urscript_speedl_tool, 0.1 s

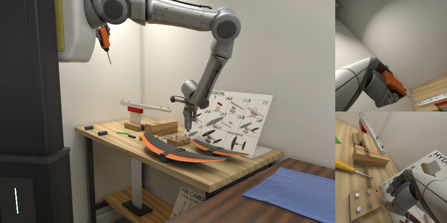R 105 304 1284, 1 100 5, 11 -5 99, 21, tips 16 32 134, 26 70 135, 7 69 135, -11 44 71. L -365 -162 1535, 15 92 37, -54 39 -75, 36, tips 14 -23 134, 25 -74 135, 6 -75 135, -11 -69 131. Base. Camera 391, 0 17 99, 100 0 0

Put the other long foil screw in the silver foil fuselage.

speedl(in_tool([0.023, 0.005, 0.084, 0.00, 0.00, 0.00]), a=5) # right
rq_move(203) # right
set_thumb([0.000, 0.000, 0.000]) # right
set_index([0.000, 0.000, 0.000]) # right
set_middle([0.000, 0.000, 0.000]) # right
set_ring([0.000, 0.000, 0.000]) # right
speedl(in_tool([0.000, 0.000, 0.000, 0.00, 0.00, 0.00]), a=5) # left
rq_move(203) # left
set_thumb([0.000, 0.000, 0.000]) # left
set_index([0.000, 0.000, 0.000]) # left
set_middle([0.000, 0.000, 0.000]) # left
set_ring([0.000, 0.000, 0.000]) # left
set_base([0.000, 0.000, 0.00])
